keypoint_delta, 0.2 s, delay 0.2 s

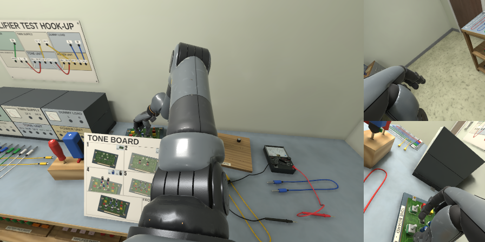R -207 539 654, -5 100 -1, -96 -4 28, 12, tips 17 26 124, 25 66 125, 6 44 74, -13 40 67. L -532 224 -267, 0 100 0, 99 0 -12, 96, tips 17 13 122, 29 -106 123, 6 -107 125, -18 -107 121. Base. Head -83 35. Camera 608, 0 58 81, 100 0 0

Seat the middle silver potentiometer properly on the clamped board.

R499504499496499501505499499t500500500i500500500m500500500r500500500 L500500500 B500500500 E501500
